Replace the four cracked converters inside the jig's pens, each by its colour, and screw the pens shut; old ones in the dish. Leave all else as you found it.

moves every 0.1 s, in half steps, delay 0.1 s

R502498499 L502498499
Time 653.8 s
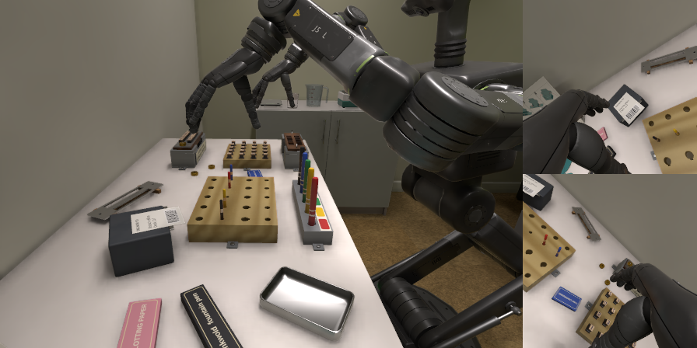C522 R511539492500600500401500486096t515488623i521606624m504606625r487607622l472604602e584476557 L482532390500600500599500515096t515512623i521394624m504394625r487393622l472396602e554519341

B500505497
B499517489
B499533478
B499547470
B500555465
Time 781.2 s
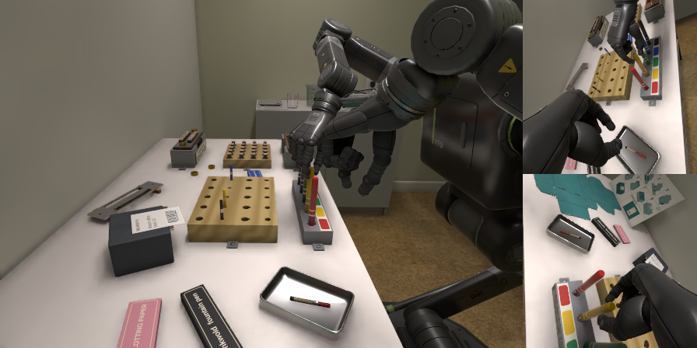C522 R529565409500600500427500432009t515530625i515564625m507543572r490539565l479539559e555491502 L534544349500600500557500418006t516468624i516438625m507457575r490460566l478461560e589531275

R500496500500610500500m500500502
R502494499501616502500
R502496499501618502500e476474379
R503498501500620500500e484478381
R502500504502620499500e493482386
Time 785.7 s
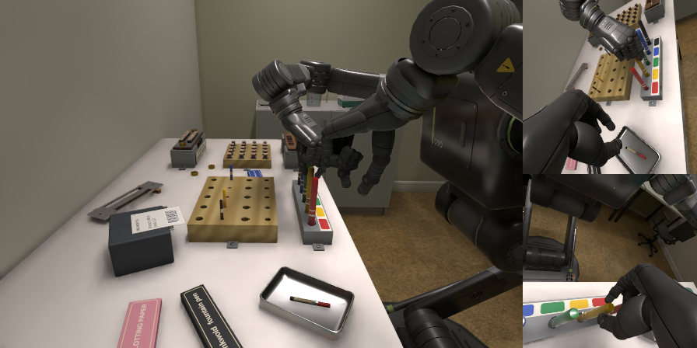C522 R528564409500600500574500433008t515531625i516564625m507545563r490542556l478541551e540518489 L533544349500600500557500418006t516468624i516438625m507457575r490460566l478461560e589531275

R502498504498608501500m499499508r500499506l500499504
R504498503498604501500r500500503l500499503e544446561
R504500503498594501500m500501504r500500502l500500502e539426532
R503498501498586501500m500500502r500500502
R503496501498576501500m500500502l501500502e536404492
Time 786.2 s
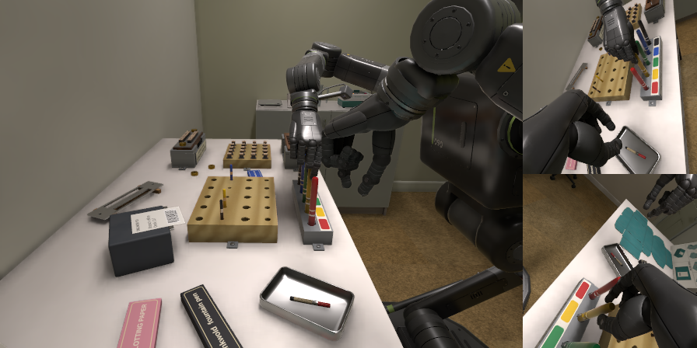C522 R528564409500600500494500400009t515530625i516564626m506544571r490540563l478539556e551506505 L533544349500600500557500418006t516468624i516438625m507457575r490460566l478461560e589531275

R503498501499572498500m500500502r500500502
R501498502500566500500m500500502r500500502l500500502
R501496502500552500500l500500502e511458477
R503496501498528501500
hold
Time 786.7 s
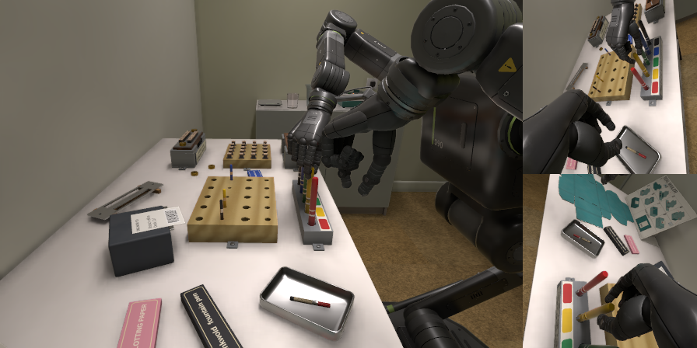C522 R529564409500600500443500418008t515530625i516564626m506543574r490540566l478539559e557486501 L533544348500600500557500418006t516468624i516438625m507457575r490460566l478461560e589531275

hold
hold
R503500501502528499500e489512494
R504500503502560499500e477524489
R503498501500580500500
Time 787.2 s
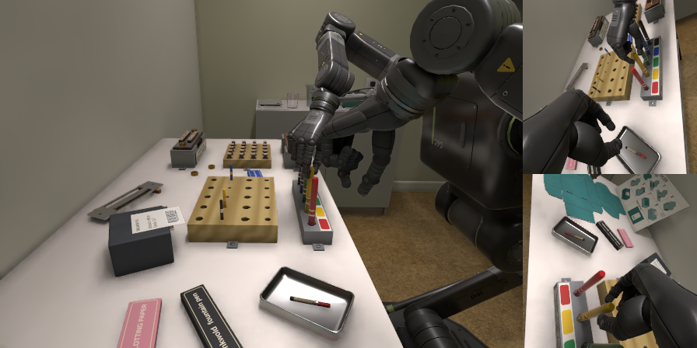C522 R528564409500600500437500423008t515530625i516564626m506543574r490540566l478539560e557487500 L533544349500600500557500418006t516468624i516438625m507457575r490460566l478461560e589531275

R501496502498592501500
R500496500500602500500
R500498500500608500500e482466391
R501498502500608500500
R504498503500610500500e491480391
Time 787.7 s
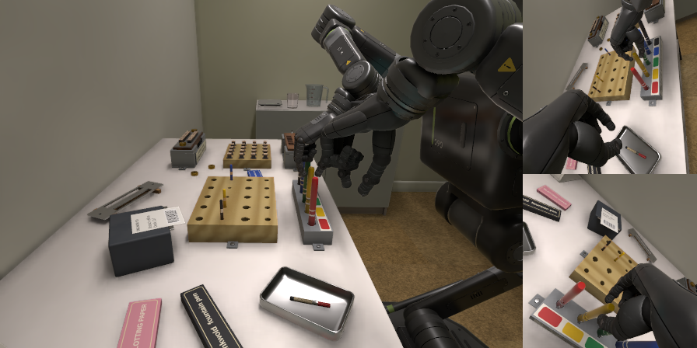C522 R528564409500600499400500503008t515530625i516564626m506543574r490540566l478539560e551484484 L533544349500600500557500418006t516468624i516438625m507457575r490460566l478461560e589531275

R504500503502608499500
R503498501502610499500
R503498501500608500500
R503498501500606500500e467560453
R502500504500594500500t500506500i500496500e456586481
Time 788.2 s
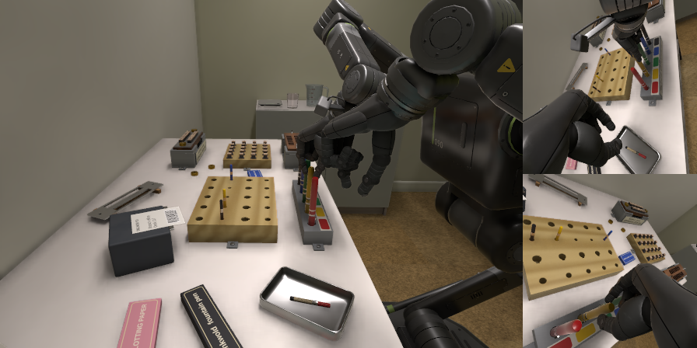C522 R528564409499600500445500584008t515530625i516564626m506543574r490540566l478539560e548484460 L533544349500600500557500418006t516468624i516438625m507457575r490460566l478461560e589531275

R502500504499556498500t500507500i500495500e467568496
R501500502500516500500i500495500
R503498501500498500500t500502499i500494500
R504500503500482500500t501506498i501496499e504490500
R502498504500442500500t501510497i501492497m500500497r500500498l500500498
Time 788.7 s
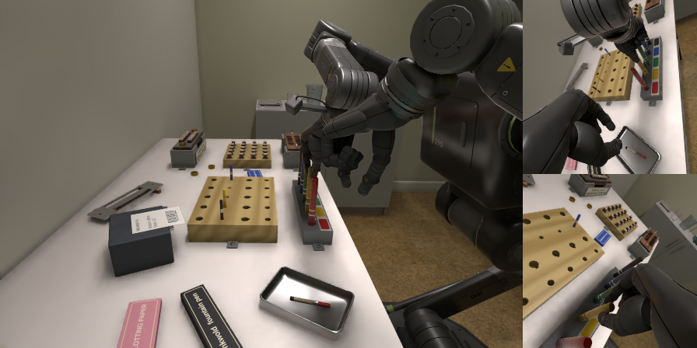C522 R528564409500600500475500597003t515534625i515560626m506543574r490540566l478539560e542496458 L533544349500600500557500418006t516468624i516438625m507457575r490460566l478461560e589531275

R501498502500404500500t501512496i502492496r500500497l501500497e511474541
R501498502500384500500i501491497m500500497
R502496504498382501500t500511497m500500497r500500497l501501497
R502496504498384501500m500500497r500500497e512498596
R501498502500384500500
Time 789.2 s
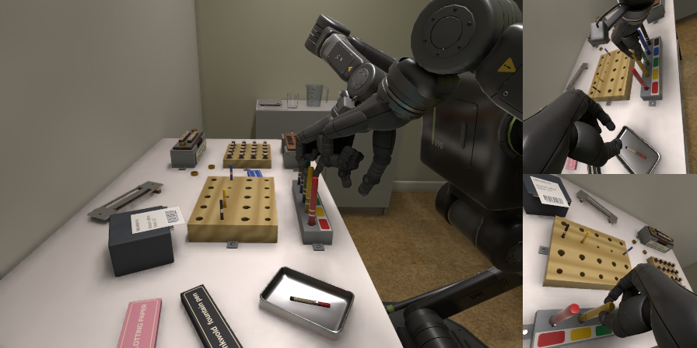C522 R528564409500600500409500542001t515535625i516560626m507544570r490540562l479540556e544491471 L534544349500600500557500418006t516468624i516438625m507457575r490460566l478461560e589531275

R503498501500384500500m500500497r500500497l500500498e520518610
R503498501498386501500
R502496504498390501500
R501498502498396501500t501510497m500500497r500501498l500501498e527534587
R501498502498406501500
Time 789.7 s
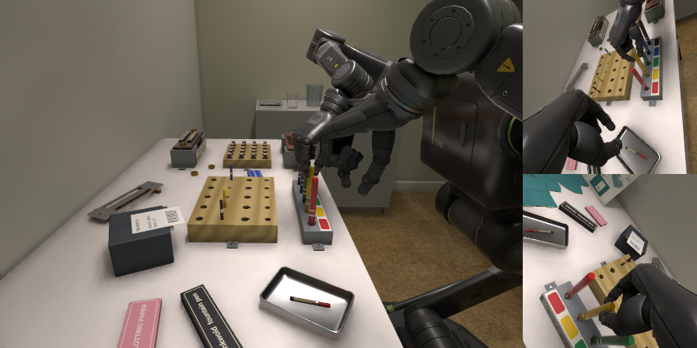C522 R529564409500600501415500447001t515536625i516560626m507544567r490540559l479540553e550497498 L533544349500600500557500418006t516468624i516438625m507457575r490460566l478461560e589531275

R500496500497416499500
R498498501499422498500m500501498r500501499l500501499
R498496501500422500500e492552517
R501496502498420501500e482582508
R501496502498420501500r499501499e472606493
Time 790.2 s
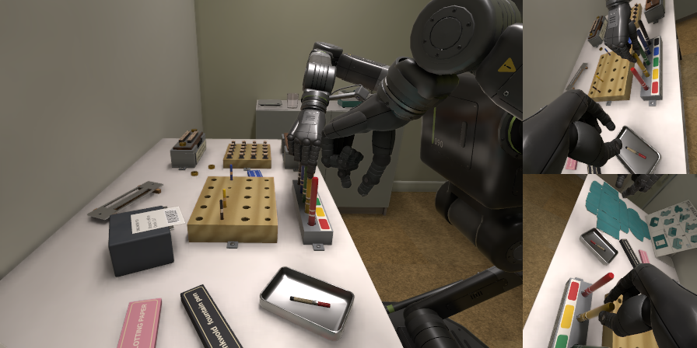C522 R529564409500600500473500404002t515536625i516560626m507545563r490542557l478542551e552506508 L533544349500600500557500418006t516468624i516438625m507457575r490460566l478461560e589531275

R501498502500408500500e465612468
R501498502501392502500
R503496501500384500500
R502496499500380500500
R502498499501380502500e461500397
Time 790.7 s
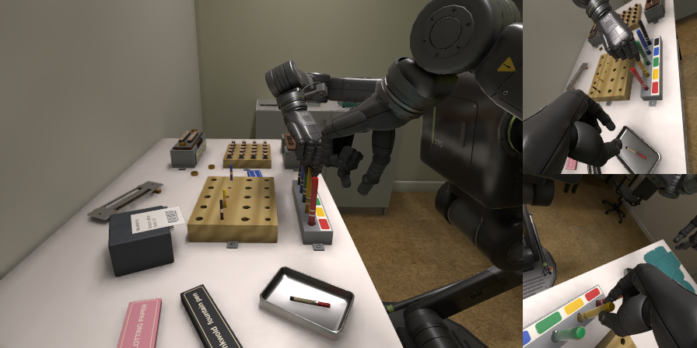C522 R528564409500600499557499418002t515536625i516560626m507545563r490542556l478542551e544527499 L533544349500600500557500418006t516468624i516438625m507457575r490460566l478461560e589531275

R503498501501380502500e467482396
R503496501503382501500e476460396
R503496501503388501500t500508498i501492498e486438403
R503496501504424503500t500503499i500497499e496442435
R502496504503476501500t500499500i500501500
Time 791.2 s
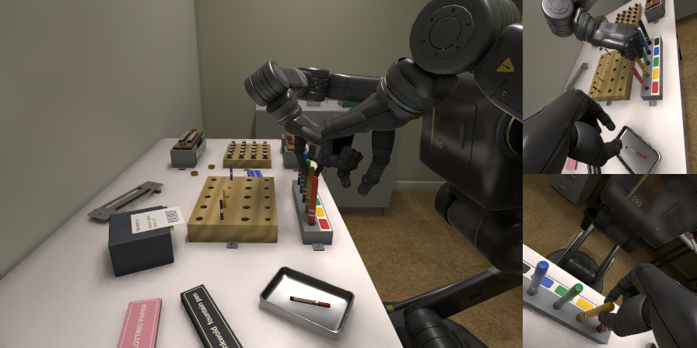C522 R528564408501600499600499504002t515535625i516560626m507545563r490542556l478542551e537522474 L533544349500600500557500418006t516468624i516438625m507457575r490460566l478461560e589531275

R503498505503536501500t500499500e506490526
R502500504501586502500t500499500i500502500
R502498504501612502500t500498500i500503500e518498595
R502498504500616500500t500496500i500504500e527490600
R502496504500618500500
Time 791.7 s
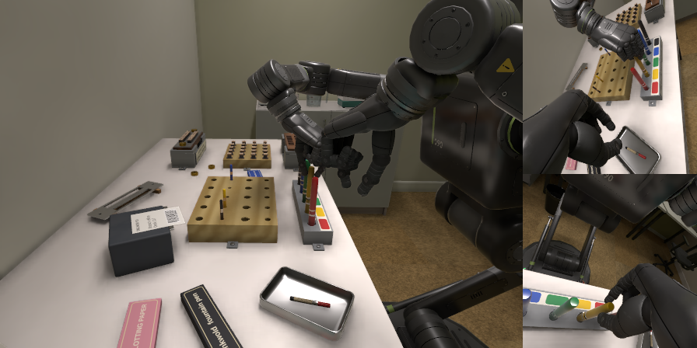C522 R528564409500600500592500462006t515533625i516562626m507545563r490542556l478542551e539518483 L533544349500600500557500418006t516468624i516438625m507457575r490460566l478461560e589531275

R503496501500618500500i500501500m500500502r500498502l500499501e541472593
R503500501500616500500m500499507r500499504l501498505
R501498502498614501500t500500499m500500506l500499503e548432561
R503496501496600502500i500499499m500500505r500499506l501498505e546412538
R505496502498582501500i500499500m499501503r500499505l500499504
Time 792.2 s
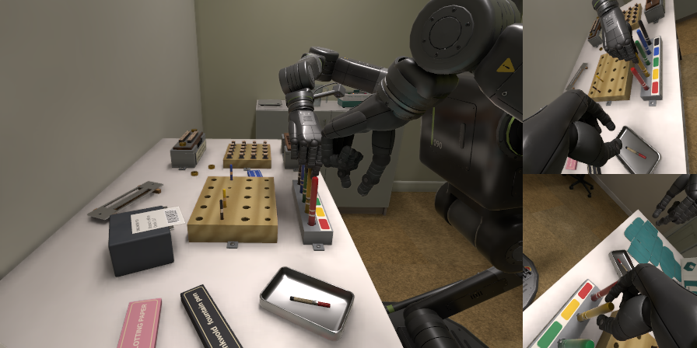C522 R528564409500600500505500400010t515530625i516565626m507544569r490541560l478541555e549509504 L533544349500600500557500418006t516468624i516438625m507457575r490460566l478461560e589531275

R504500503500572500500r500499505e533412489
R501500502500570500500m500500502r500500502
R501498502500566500500m500500502r500500501l501500501
R503496501500566500500e509460476
R504498503500566500500m500500502r500500501e488506488
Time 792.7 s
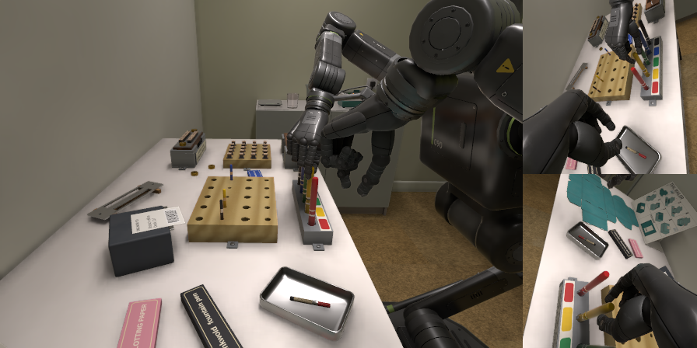C522 R528564409500600500446500416010t515530624i516564626m506544572r490540565l479539559e557486501 L533544349500600500557500418006t516468624i516438625m507457575r490460566l478461560e589531275

R501498502498580501500e467536482
R500498500498596501500m500499501e463520453
R500496500498608501500m500499501
R502496499500614500500
R502496499502616499500e482470381
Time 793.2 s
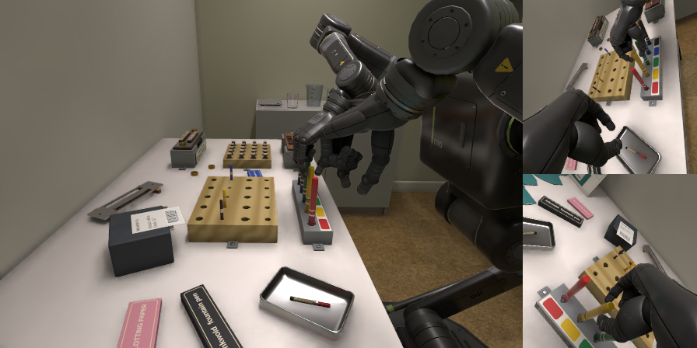C522 R528564409500600499402500479009t515530624i516564626m506544574r490540566l479539559e551488492 L533544349500600500557500418006t516468624i516438625m507457575r490460566l478461560e589531275

R503498501502620499500
R502500504502620499500e490492388
R502500504502620499500
R502498504502618499500
R503498501500616500500i500498500e473554446
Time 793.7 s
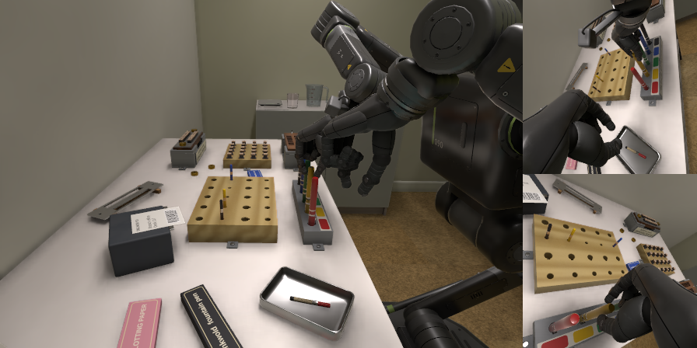C522 R528564409500600500433500574009t515530624i516564626m506543574r490540566l479539559e548485465 L533544349500600500557500418006t516468624i516438625m507457575r490460566l478461560e589531275

R503498501500586500500t499504500i500494500e469564472
R504500503500542500500i500494500 Le505496497
R504498503500508500500t500504500i501493500
R504496500500496500500i500496500
R503500501500468500500t501504499i501494498m500500499r500500499e505488506
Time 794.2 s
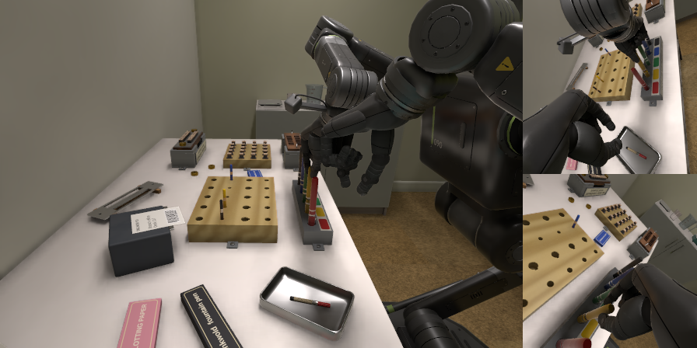C522 R528564409500600500475500597004t515532625i516559627m506543574r490540566l479539559e543493458 L533544349500600500556500417006t516468624i516438625m507457575r490460566l478461560e589531275

R501500502500430500500t500508497i501490496m500500497r500500497l500500498e514468525
R501498502500404500500
R503498501500396500500t501509498i502490497m500500497r500500497l501500497
R503498501500394500500t501509498m500500497r500500497
R504496503500396500500m500500497l501501498
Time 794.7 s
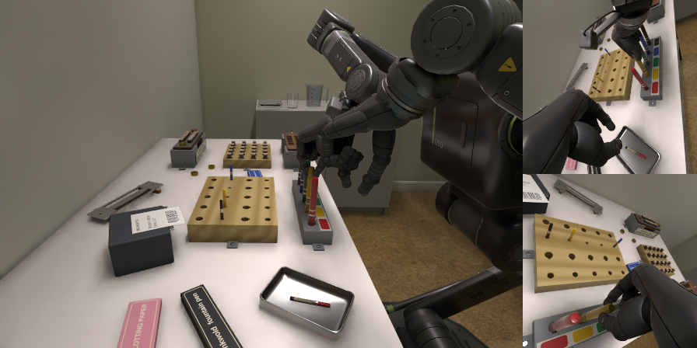C522 R528564409500600500419500559002t515533624i516558626m506544571r490540563l479539557e545489466 L533544349500600500557500418006t516468624i516438625m507457575r490460566l478461560e589531275

R504498503500394500500m500500497r500500497l500500498
R504498503500394500500
R503498501500394500500m500500497r500501497l500500498e518532609
R504498503499394498500e525534601
R502498504499400498500m500500497r500501498l500501498
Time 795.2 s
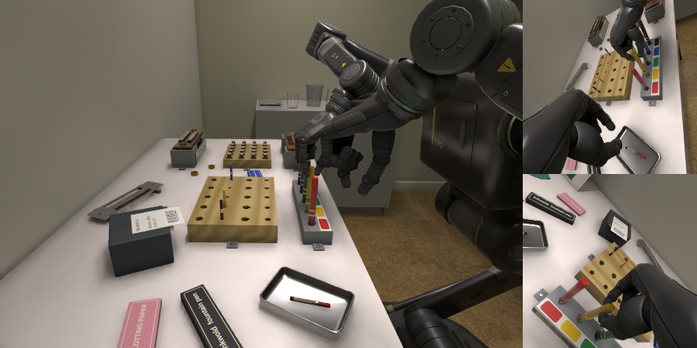C522 R528564409500600501405500469002t515534624i516558626m506544567r490540559l479540554e548494490 L533544349500600500557500418006t516468624i516438625m507457575r490460566l478461560e589531275

R502498504497408499500e523532569
R501498502498422501500i501489496m500501497r500501498l500501498
R501498502498452501500
hold
Ri502491497r500502499l500501500
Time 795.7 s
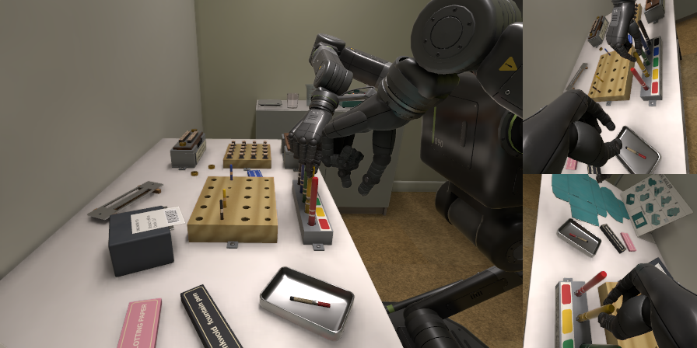C522 R529564409499600500442500419003t515533624i516557626m507545563r490541556l478541551e553500506 L533544349500600500557500418006t516468624i516438625m507457575r490460566l478461560e590530275

hold
hold
R501496502t501511497i501489497
R501492502i501489496r499500500
R501490502t501512497
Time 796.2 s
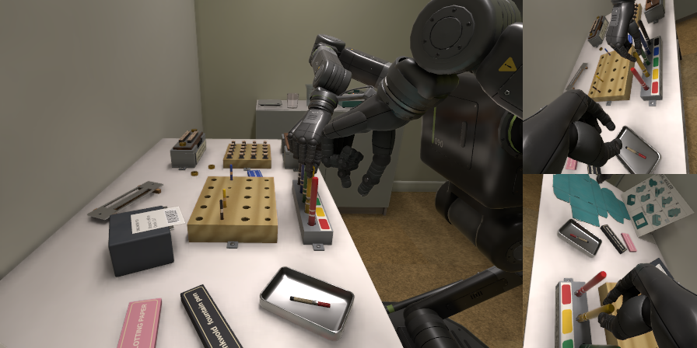C522 R529564409500600500442500419003t515533624i516557626m507545563r490543556l478542551e553501506 L533544349500600500557500418006t516468624i516438625m507457575r490460566l478461560e590530275

R504490503i502488496
Ri502489496
hold
R501498502
hold
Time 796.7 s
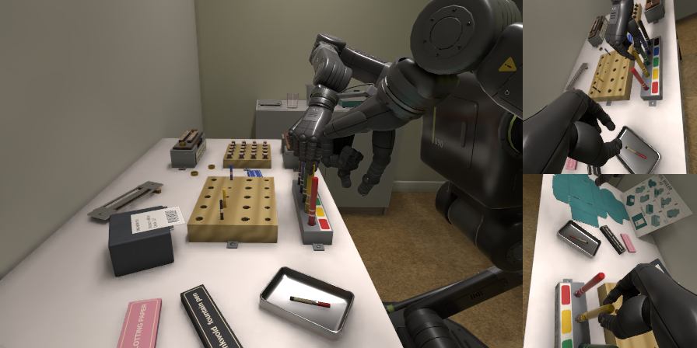C522 R529562409500600500442500419003t515533625i516557626m507545563r490543556l478542551e553500506 L533544349500600500557500418006t516468624i516438625m507457575r490460566l478461560e590530275

hold
R503488501
R503476501
R501458502
R501444502 L502498504
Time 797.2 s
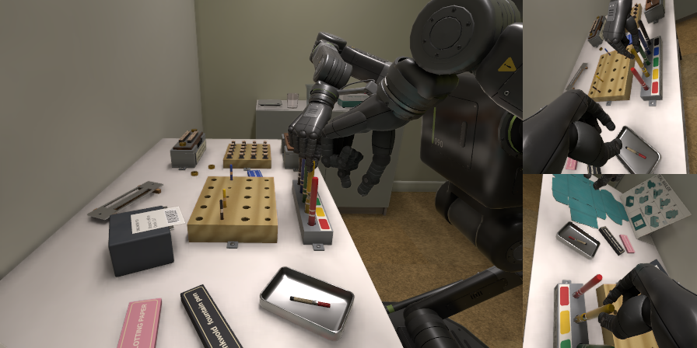C522 R529559409500600500442500419003t515533625i516557626m507545563r490543556l478542551e553499506 L533544349500600500557500418006t516468624i516438625m507457575r490460566l478461560e590530275

R504432503e516470501 L500498515
R503428505e519468502 L500500533501498502500
R501436517e521478512 L498502558502494504500
R503446534e526490528 L496504581504490503500
R503466563e537506551 L496506599504490503500
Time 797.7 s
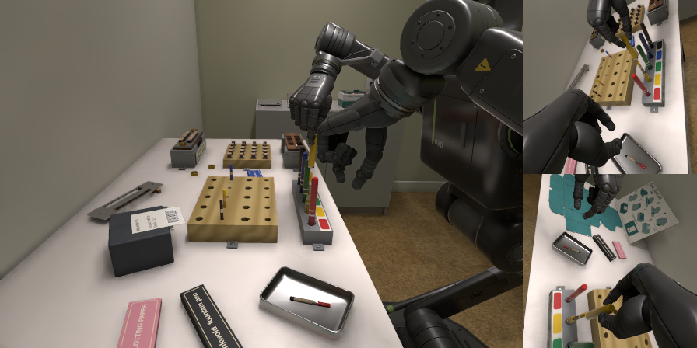C522 R529543411500600500442500419003t515533625i516557626m507545563r490543556l478542551e558493508 L533545357499600501559502419006t516468624i516438625m507457575r490460566l478461560e585531277

R502482585 L494506606504488503500
R504492598 L493506609504488505500
R503496602 L495508608504488505500
R504498604 L494508606504488505500
R504500604e569540563 L494508606504488505500
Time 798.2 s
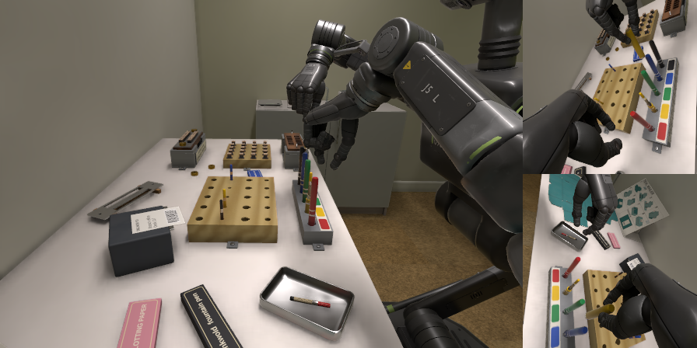C522 R529540433499600499442499419003t515533625i516557626m507545563r490543556l478542551e570499524 L531547384496600504567506426006t516468624i516438625m507457575r490460566l478461560e562533291

R504500598e569534554 L495508602504490503500
R504498589 L497512594504490503500
R502498565 L498524572504492503500
R502496541 L498538547502494504500
R501496517 L499548521
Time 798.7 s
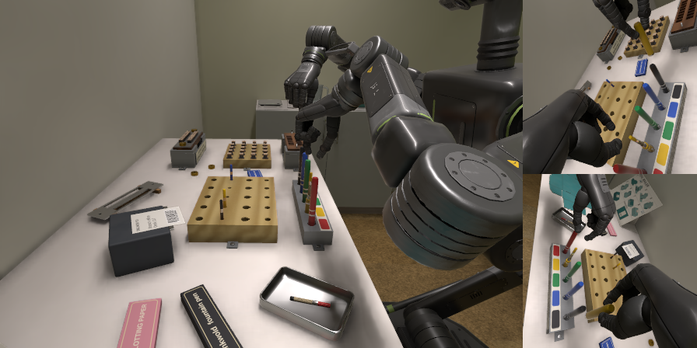C522 R529540455500600499442499419003t515533625i516557626m507545563r490543556l478542551e586508537 L529552407493600506573509432006t516468624i516438625m507457575r490460566l478461560e544534312

L501550506
L502540499
L503528496
L503512496
hold
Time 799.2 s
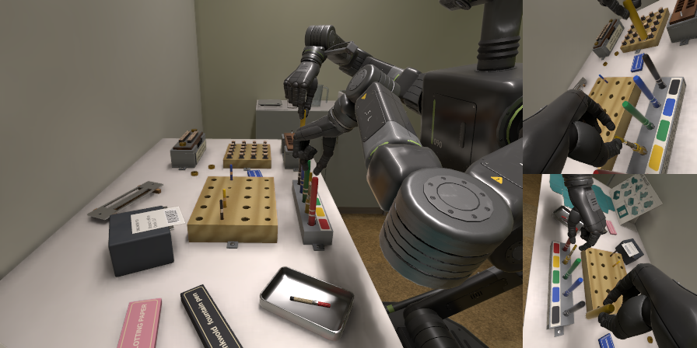C522 R529540457500600500442500419003t515533625i516557626m507545563r490543556l478542551e587509538 L529562409493600506573509432006t516468624i516438625m507457575r490460566l478461560e544541314

Rt502512496 L502498499
hold
hold
hold
R503498496
R502498495 L502498495
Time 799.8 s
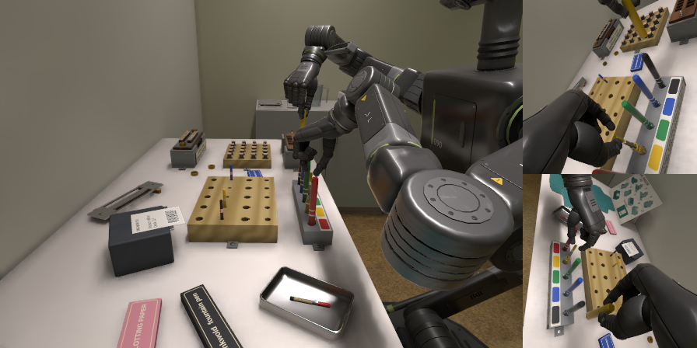C522 R529540457500600500442500419002t515534624i516557626m507545563r490543556l478542551e587509538 L529562409493600506573510432006t516468624i516438625m507457575r490460566l478461560e545541314

R502498495
R502498495
hold
hold
hold
L501506497
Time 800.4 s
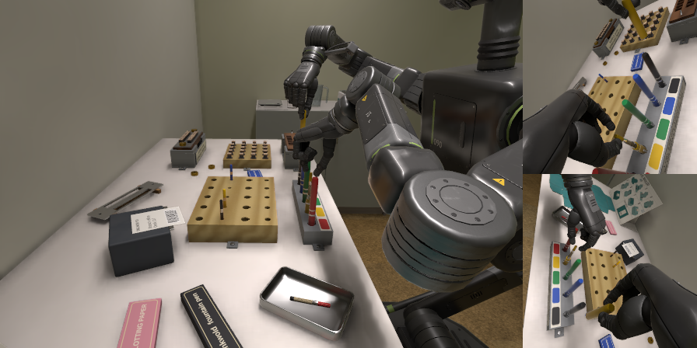C522 R529540456500600500442500419002t515534624i516557626m507545563r490543556l478542551e587509538 L529562409493600506573510432006t516468624i516438625m507457575r490460566l478461560e545541314

L503514496
L503528496
L501534497
L501532497
L501522497
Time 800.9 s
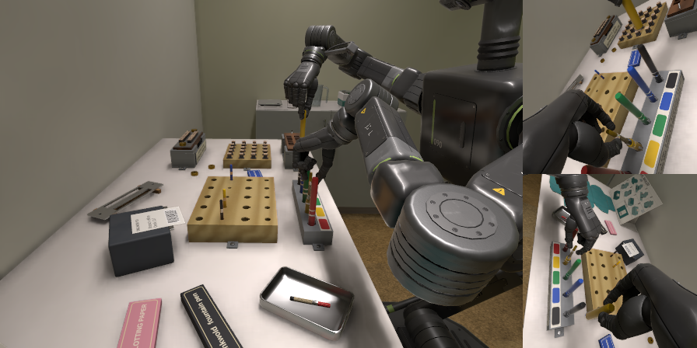C522 R529540456500600500442500419002t515534624i516557626m507545563r490543556l478542551e587509538 L529569408493600506573509432006t516468624i516438625m507457575r490460566l478461560e546545313

L502510499
hold
hold
Lt499498500i500503500
Lt499496500i500505500
hold
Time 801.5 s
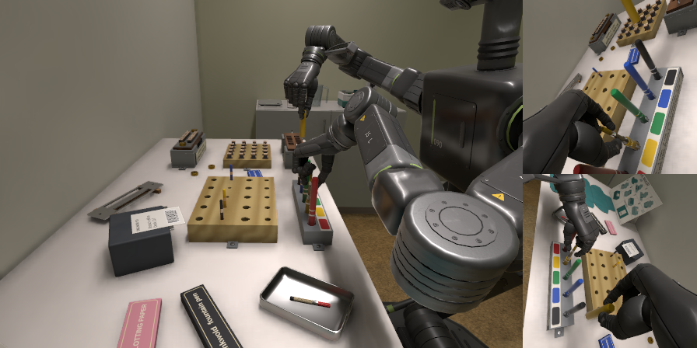C522 R529540456500600500442500419002t515534624i516557626m507545563r490543556l478542551e587509538 L529571409493600506573510432004t515467624i516440626m507457575r490460566l478461560e547547312

Lt500496500i501506500
Lt500497500i501505500
Lt500497501i501506500
Lt501497499i501505498m500500499
Lt501491496i501510495m500500497r500500498l501500498
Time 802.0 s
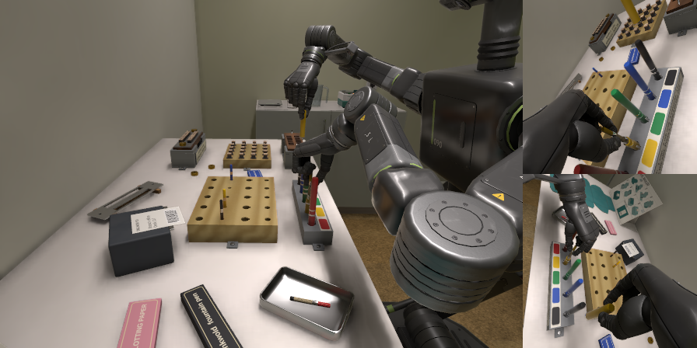C522 R529540456500600500442500419002t515534624i516557626m507545563r490543556l478542551e587509538 L529571409493600506573510432000t515464625i516445626m507457575r490460566l478461560e547547312

Lt502484494i503515493r500500497
Lt502484494i503516493m500500497l501499497
Lm500500497r500500497
L504494498m500500497r500500497l501500498
L504488498m500500497l500500498
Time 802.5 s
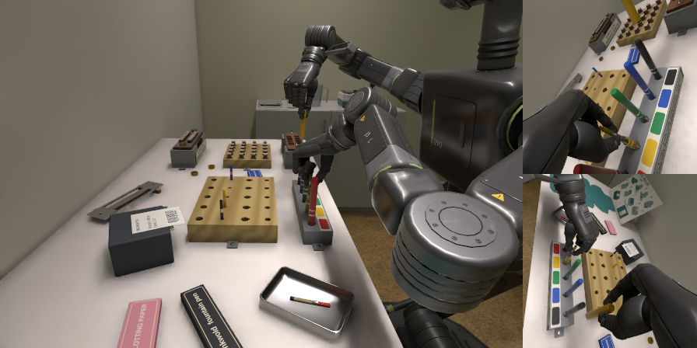C522 R529540456500600500442500419002t515534624i516557626m507545563r490543556l478542551e587509538 L529571408493600506573509432000t515462624i517446625m507456570r490460562l479460556e547547312

L502482499m500500497r500500497l500500498
L502476499e496482500
L503482496m500500497r500499497l500499498
hold
Lm500500497r500499498l500499498
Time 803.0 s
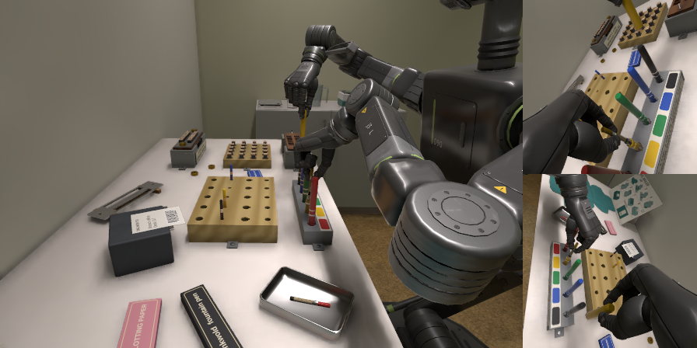C522 R529540456500600500442500419002t515534624i516557626m507545563r490543556l478542551e587509538 L529568408493600506573510432000t515462624i517446625m507456566r490460559l478459553e546544312

hold
hold
L501484497t502488496i502513495m500499499r500499499l500499499
L501468493t502490497i502512496
L499442489t502491497i501511496r500499499
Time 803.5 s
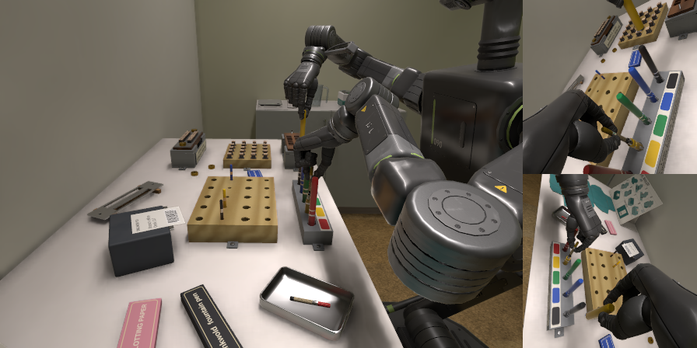C522 R529540456500600500442500419002t515534624i516557626m507545563r490543556l478542551e587509538 L529567408493600506573509432000t515462624i517446625m507456563r490459557l478458552e546544312

L498424481i501510496r500499499
L495418469t501492497i500509496
L491430453i501508497
L488454433
L484478415
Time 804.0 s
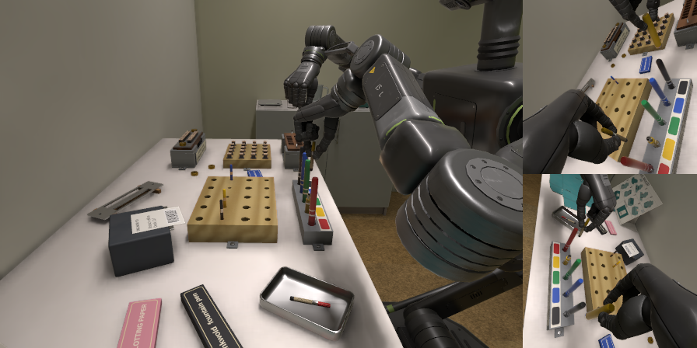C522 R529540456500600500442500419002t515534624i516557626m507545563r490543556l478542551e587509538 L527549401492600506573510432000t515463624i516446625m507455563r490458556l478458551e547534309

L482502405503502501500
L481520403503504505500e585518412
L483540406503506512500t501493498e600522411
L485552412505506515500
L487558416505508515500i501508498
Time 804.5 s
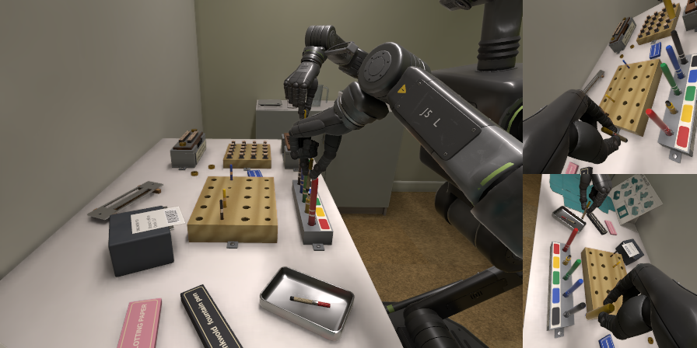C522 R529540456500600500442500419002t515534624i516557626m507545563r490543556l478542551e587509538 L522554377487599509570515430000t515463624i516445625m507455563r490458556l478458551e565537288

L487560416505508515500
L484564415506508517500
L485562416506508517500
L486558423505508515500
L487552429507508515500
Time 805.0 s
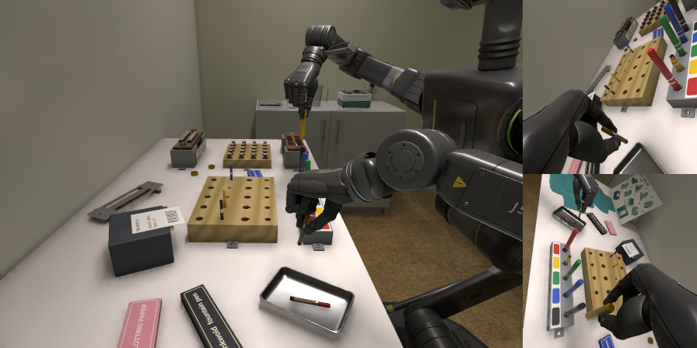C522 R529540456500600500442500419002t515534624i516557626m507545563r490543556l478542551e587509538 L517569356475596515562528427000t515463624i516446626m507455563r490458556l478458551e594537274

L490540445505506511500
L494524463502504508500
L497510484500502504500
L500502496
hold
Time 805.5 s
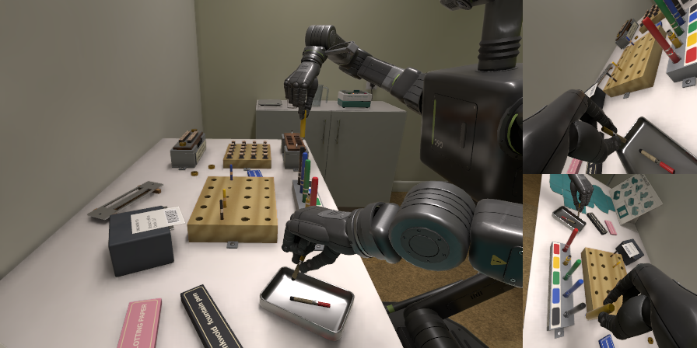C522 R529540456500600500442500419002t515534624i516557626m507545563r490543556l478542551e587509538 L515577346468593519557534425000t515463624i516446626m507455563r490458556l478458551e604533271

hold
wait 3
L500498504
hold
L502498504
hold
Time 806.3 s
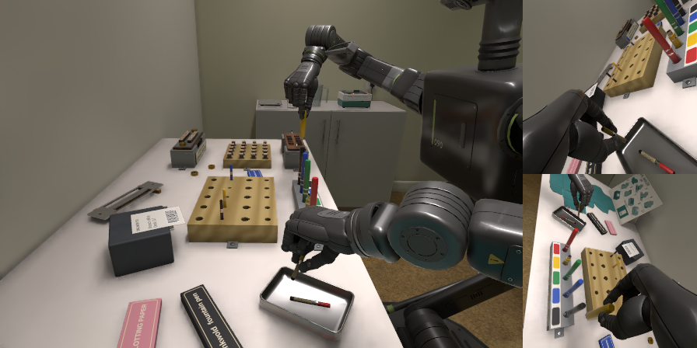C522 R529540456500600500442500419002t515534624i516557626m507545563r490543556l478542551e587509538 L515577346468593519557534425000t515463624i516446626m507455563r490458556l478458551e604533271

hold
hold
L502506499t502490497i502510496
L502518499
L500532500t502488497i502511496
L501540502
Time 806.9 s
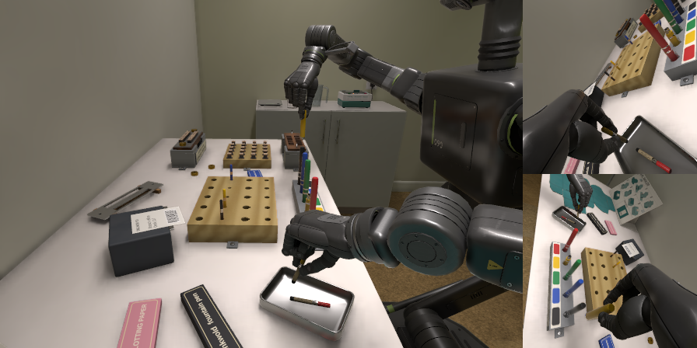C522 R529540456500600500442500419002t515534624i516557626m507545563r490543556l478542551e587509538 L515580346468593518557534425000t516463624i517446625m507455563r490458556l478458551e604533271

L501538502t501488496
L503526501t501492497i501509497
L502512499t500498499i500503499
Lt500501500i500500499
Lt500501500i500499500
